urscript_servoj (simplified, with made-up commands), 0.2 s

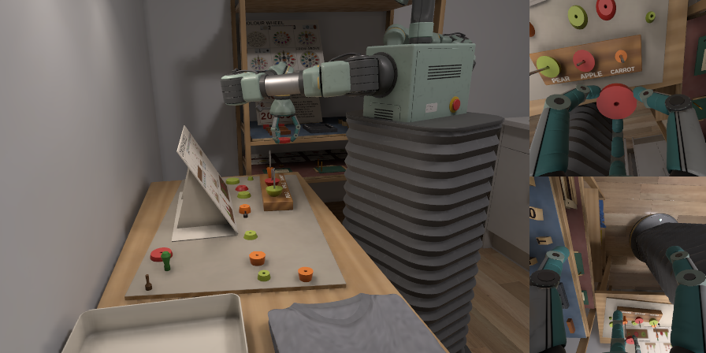R joints 110 60 -87 132 -111 121 82, 346 -260 1138, 1 0 -100, -64 77 -1, 142, tips 0 -82 147, 71 41 147, -71 41 147. L joints 82 46 -80 116 -133 119 23, 443 210 1012, 0 0 -100, 99 -11 0, 54, tips 0 33 146, 31 -18 146, -31 -18 146. Torso joints 427. Base. Camera -733 982 1306, 82 -48 -30, -51 -86 -3
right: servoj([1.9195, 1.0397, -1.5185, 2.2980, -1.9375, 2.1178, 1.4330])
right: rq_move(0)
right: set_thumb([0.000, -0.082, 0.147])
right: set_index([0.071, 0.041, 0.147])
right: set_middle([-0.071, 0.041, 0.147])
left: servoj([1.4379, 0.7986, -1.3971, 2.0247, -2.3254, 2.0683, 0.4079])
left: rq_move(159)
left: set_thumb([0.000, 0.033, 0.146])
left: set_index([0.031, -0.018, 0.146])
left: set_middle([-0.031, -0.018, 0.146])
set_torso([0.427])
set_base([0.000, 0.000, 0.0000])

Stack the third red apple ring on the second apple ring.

right: servoj([1.9150, 1.0366, -1.5263, 2.2825, -1.9434, 2.1151, 1.4210])
left: servoj([1.4374, 0.7907, -1.4006, 2.0061, -2.3251, 2.0657, 0.3988])
left: rq_move(185)
left: set_thumb([0.000, 0.024, 0.144])
left: set_index([0.020, -0.011, 0.143])
left: set_middle([-0.020, -0.011, 0.143])
set_base([-0.023, -0.001, 0.0880])
